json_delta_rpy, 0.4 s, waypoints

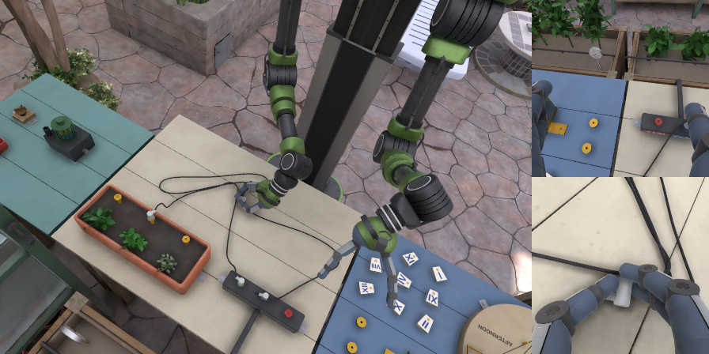R 495 -80 19, 18 -69 -71, -76 -55 34, 6, tips 0 -10 145, 12 8 147, -12 17 147. L 676 304 302, 75 19 -63, 13 -98 -14, 126, tips 0 75 145, 12 -74 147, -12 -74 147. Base. Camera 1002 154 1006, -53 -18 -83, -51 85 14

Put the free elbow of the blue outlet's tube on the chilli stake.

{"right": {"position": {"x": -1.1, "y": -1.1, "z": -2.2}, "rotation": {"roll": 0.0, "pitch": 0.3, "yaw": -0.1}, "thumb": {"thumb_x": 0.0, "thumb_y": -3.0, "thumb_z": 0.8}, "index": {"index_x": 0.0, "index_y": -7.6, "index_z": 0.1}, "middle": {"middle_x": 0.0, "middle_y": -0.4, "middle_z": -0.2}}, "left": {"position": {"x": 0.2, "y": -0.4, "z": -0.1}}, "base": {"forward": 0.1, "left": -0.1, "turn_left": 0.0}}
